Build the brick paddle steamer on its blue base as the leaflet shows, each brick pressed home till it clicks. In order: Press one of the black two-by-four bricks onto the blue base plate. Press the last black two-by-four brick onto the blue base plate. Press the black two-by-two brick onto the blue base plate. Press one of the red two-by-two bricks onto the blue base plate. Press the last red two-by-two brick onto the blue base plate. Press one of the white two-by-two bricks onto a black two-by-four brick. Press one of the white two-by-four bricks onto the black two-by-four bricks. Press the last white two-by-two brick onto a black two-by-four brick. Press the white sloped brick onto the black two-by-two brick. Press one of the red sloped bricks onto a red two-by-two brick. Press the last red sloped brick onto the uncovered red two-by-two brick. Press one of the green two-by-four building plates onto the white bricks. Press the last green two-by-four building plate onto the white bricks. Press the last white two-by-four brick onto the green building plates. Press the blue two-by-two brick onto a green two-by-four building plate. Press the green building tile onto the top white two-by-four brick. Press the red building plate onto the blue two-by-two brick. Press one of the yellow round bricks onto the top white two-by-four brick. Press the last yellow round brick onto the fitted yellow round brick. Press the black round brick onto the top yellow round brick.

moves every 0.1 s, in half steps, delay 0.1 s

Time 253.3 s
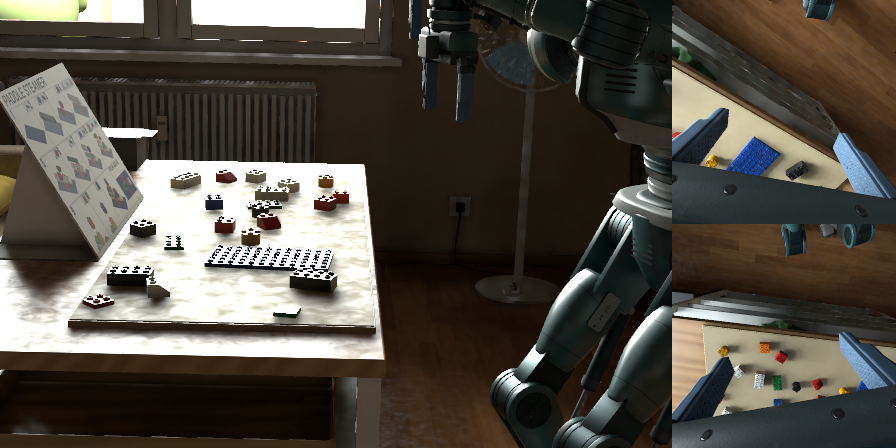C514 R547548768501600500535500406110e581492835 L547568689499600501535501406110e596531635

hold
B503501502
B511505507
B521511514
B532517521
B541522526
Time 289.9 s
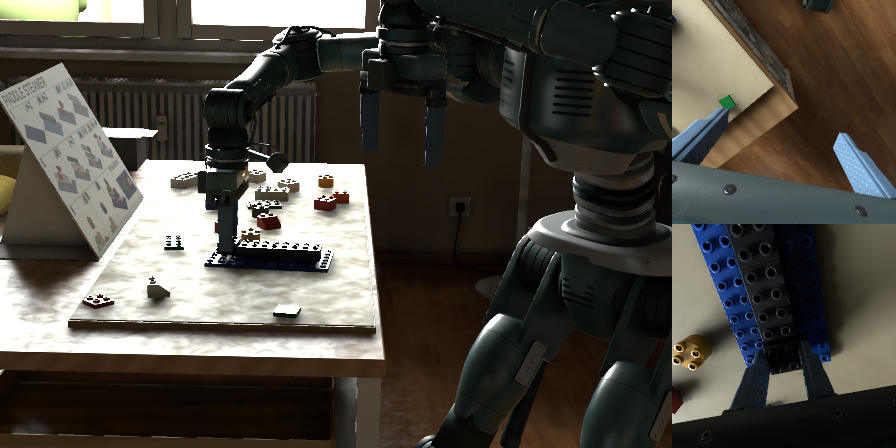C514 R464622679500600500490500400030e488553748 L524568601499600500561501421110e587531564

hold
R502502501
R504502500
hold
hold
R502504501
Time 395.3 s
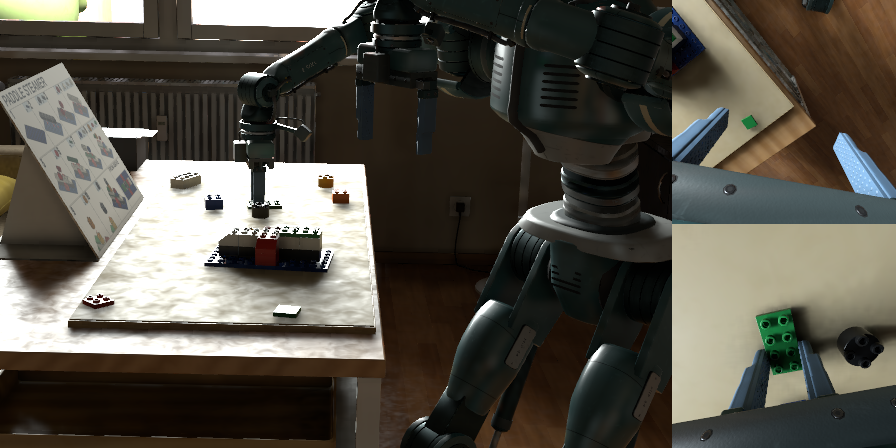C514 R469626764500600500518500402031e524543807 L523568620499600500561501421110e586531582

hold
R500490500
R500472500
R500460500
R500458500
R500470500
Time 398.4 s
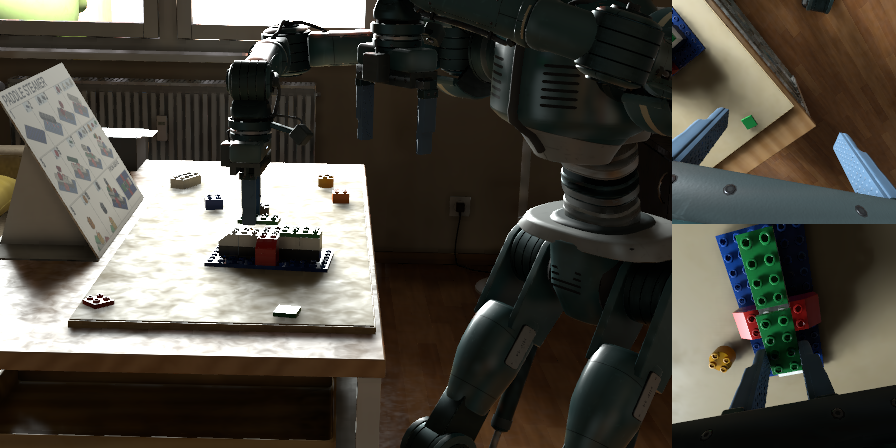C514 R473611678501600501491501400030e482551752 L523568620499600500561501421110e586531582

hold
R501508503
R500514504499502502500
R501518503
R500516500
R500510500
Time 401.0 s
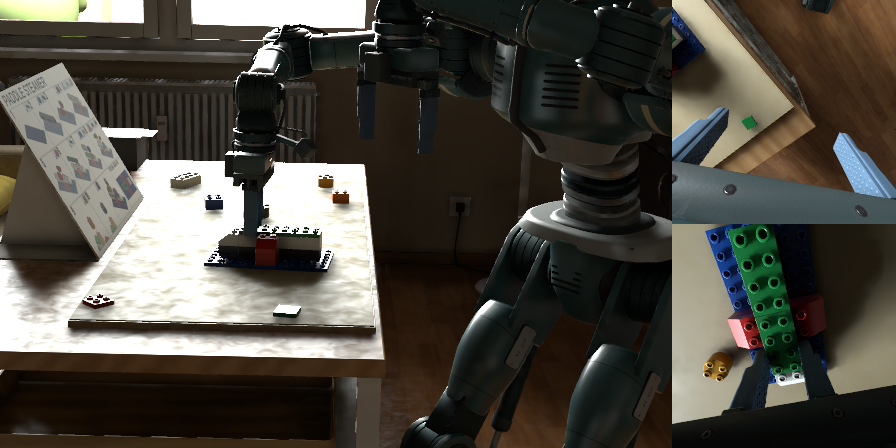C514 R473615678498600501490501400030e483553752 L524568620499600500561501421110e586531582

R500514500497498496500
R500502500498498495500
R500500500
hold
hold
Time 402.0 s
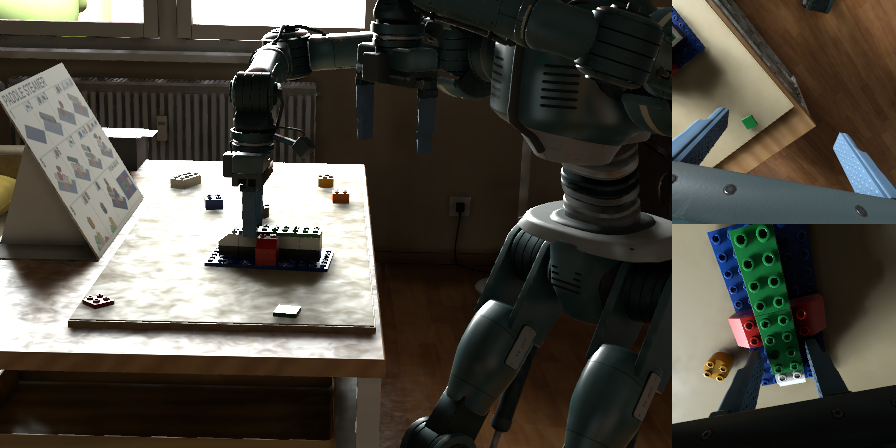C514 R473615678500600500491500400044e483553752 L523568620499600500561501421110e586531582

R500470500
R493456521500508500500
R482456556500522500500e511474549
R472470584501532498500
R468488596500538500500
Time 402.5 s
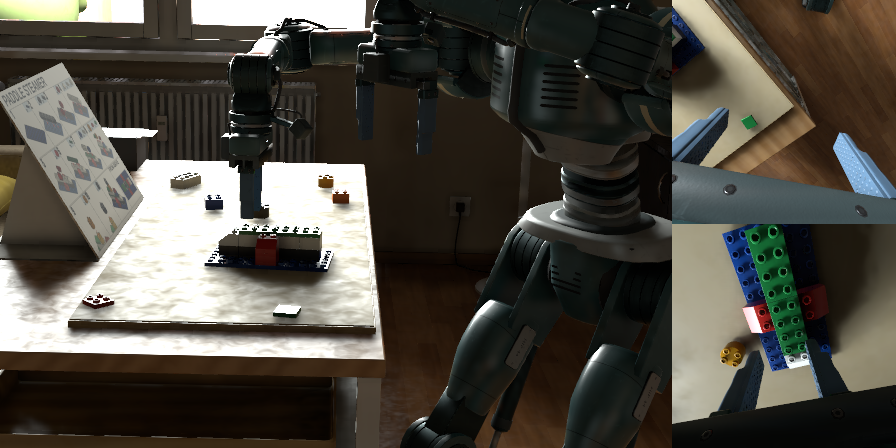C514 R471608684500600500484500401044e484550758 L523568620499600500561501421110e586531582

R467504598500540500500
R467510593500538500500
R468510592500538500500
R471508591500540500500
R472508589500540500500
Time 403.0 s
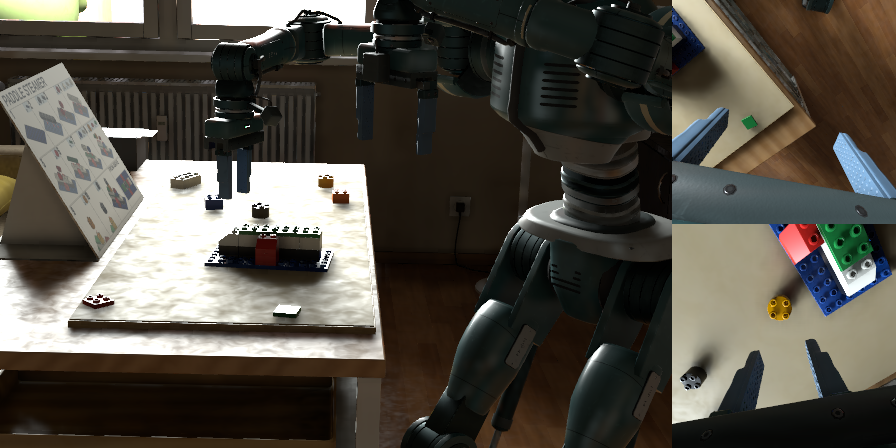C514 R463608708500600500451500413044e492548777 L523568620499600500561501421110e586531582

R471508586500538500500
R471508586500538500500
R472510584500538500500
R473510583500538500500
R473508583502538501500
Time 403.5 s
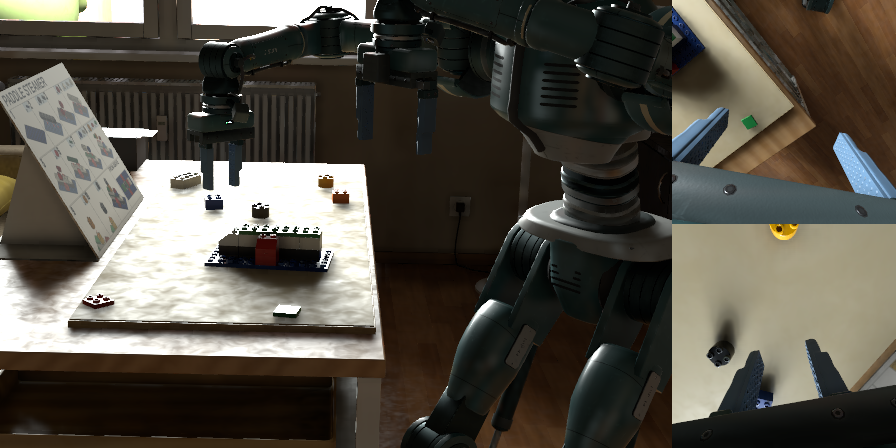C514 R455610732500600499423500436044e502547790 L523568620499600500561501421110e586531582

R472506584502540501500
R473508583500540500500
R473508583500538500500
R472508584500538500500
R472508584500538500500
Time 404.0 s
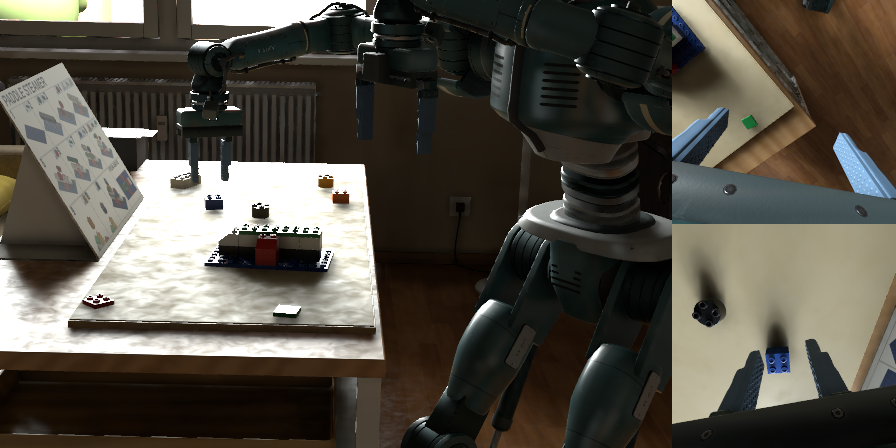C514 R448612754500600500405500468044e508546796 L523568620499600500561501421110e586531582

R471508586500540500500
R471508586502538501500
R472508589502538501500
R470508592500538500500
R469510594500540500500
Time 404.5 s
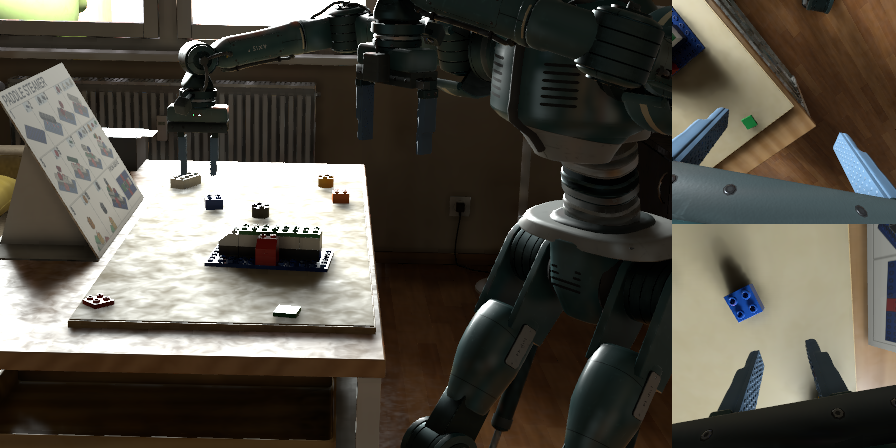C514 R440614777500600500400500503044e510545798 L523568620499600500561501421110e586531582

R469510594502538501500
R469508594502536501500
R473506583502530501500
R479506561500522500500
R488504536500514500500
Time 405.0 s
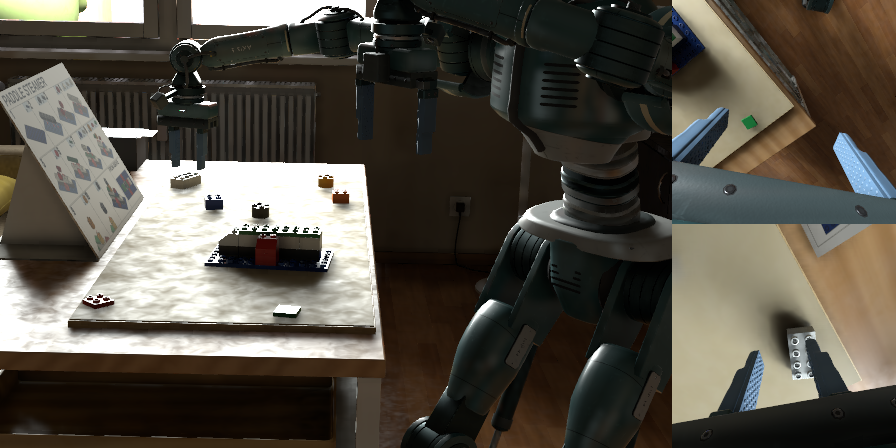C514 R432616801500600500407500536044e505548793 L523568620499600500561501421110e586531582

R494502515502506501500
hold
hold
R498516504500502500500
R498532504500504500500
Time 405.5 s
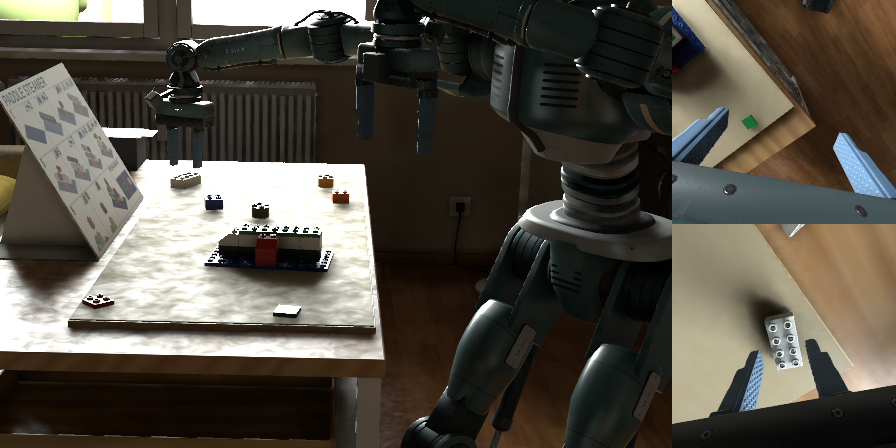C514 R430617806500600500409500542044e502549790 L523568620499600500561501421110e586531582

R499538502500504500500
R499534502
R500520500
hold
hold
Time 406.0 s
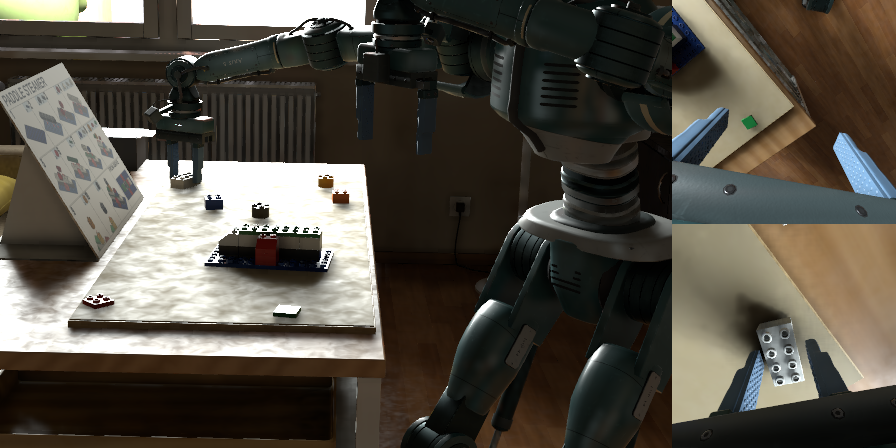C514 R430625807500600500410500544044e500552788 L523568620499600500561501421110e586531582

R500500500
R500500500500500500460
R500500500500500500460
R500500500500500500461
hold
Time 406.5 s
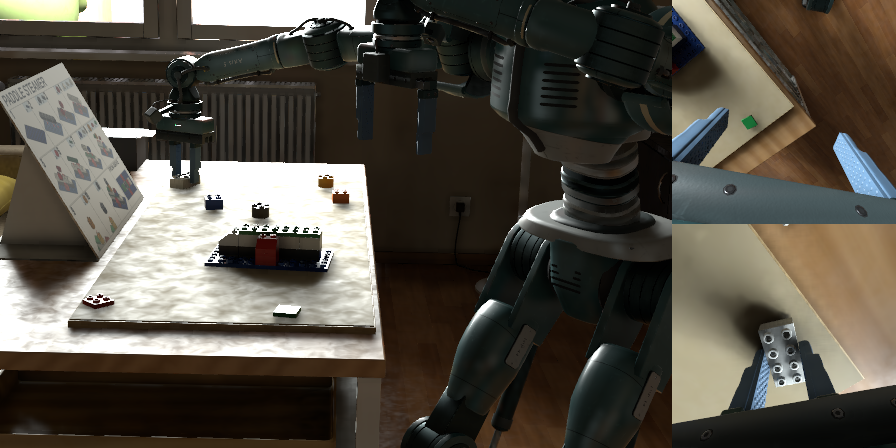C514 R430624807500600500410500544031e500552788 L523568620499600500561501421110e586531582

R500498500
R500482500
R500464500
R500456500
R500462500
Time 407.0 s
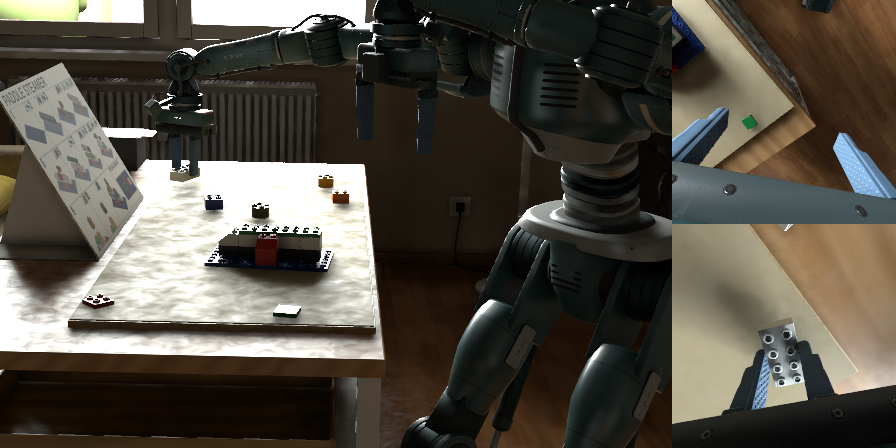C514 R430620807500600500410500544030e501550789 L523568620499600500561501421110e586531582

R500478500
hold
hold
hold
R507498483500504500500
R516498461500508500500
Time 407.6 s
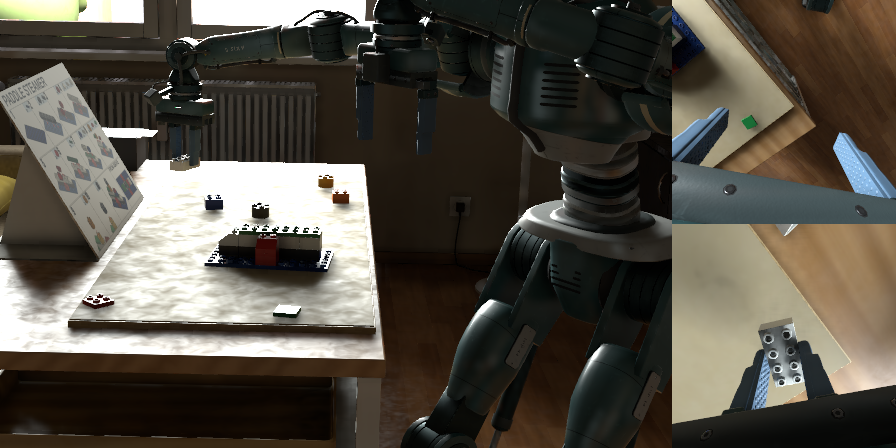C514 R430616807500600500410500544030e502549790 L523568620499600500561501421110e586531582

R528494438500514500500
R536494422500518500500
R541492409500522500500
R542492402498524499500
R543492401498526499500
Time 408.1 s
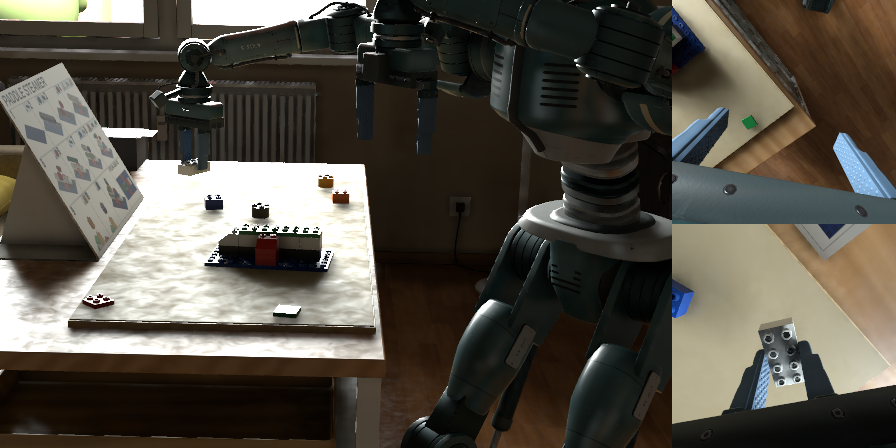C514 R437614790499600501417499556030e511545798 L523568620499600500561501421110e586531582

R543492401499526497500
R543492401499528497500
R543492401498528499500
R544494399498528499500
R542494402498528499500
